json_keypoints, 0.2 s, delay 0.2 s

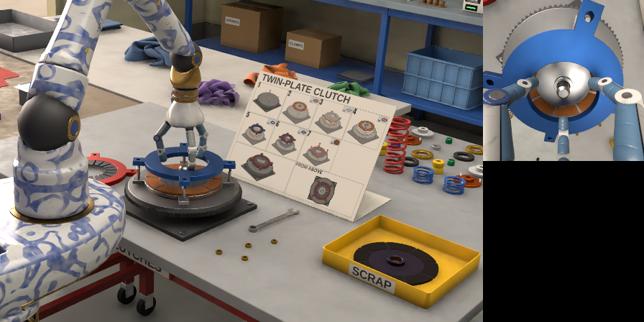R 491 70 128, 1 -2 -100, 51 -86 2, 87, tips 0 -51 147, 44 26 147, -45 26 147. Base. Camera -734 -1134 822, 71 60 -37, 66 -75 6
{"arm": {"points": [489.8, 71.6, 248.5, 463.5, 115.9, 127.6, 517.7, 23.6, 129.4], "thumb": [0.0, -51.5, 146.9], "index": [44.4, 25.8, 147.0], "middle": [-44.7, 25.9, 146.9]}, "base": [0.0, 0.0, 0.000]}

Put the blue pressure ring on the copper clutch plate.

{"arm": {"points": [489.3, 70.8, 240.7, 448.9, 138.7, 119.3, 531.2, -0.9, 122.0], "thumb": [0.0, -97.9, 134.8], "index": [85.6, 58.5, 130.1], "middle": [-86.6, 58.0, 129.9]}, "base": [0.1, 0.1, 0.000]}
